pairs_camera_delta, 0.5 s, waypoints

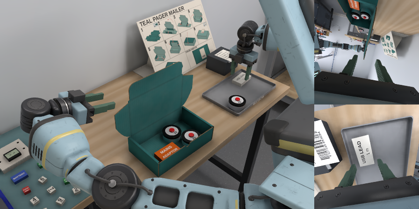R 369 -135 1418, 0 79 62, 74 41 -53, 60. L -153 -10 933, 73 -18 65, -65 -46 61, 50. Base. Camera 824, 1 -79 -62

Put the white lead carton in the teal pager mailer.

R: position x=+0 y=+29 z=+21 rotation rx=+0.0 ry=+0.0 rz=+0.0 | L: position x=+0 y=+0 z=-1 rotation rx=-0.1 ry=-0.1 rz=+0.1 | base forward=+0 left=+0 turn_left=+0.0
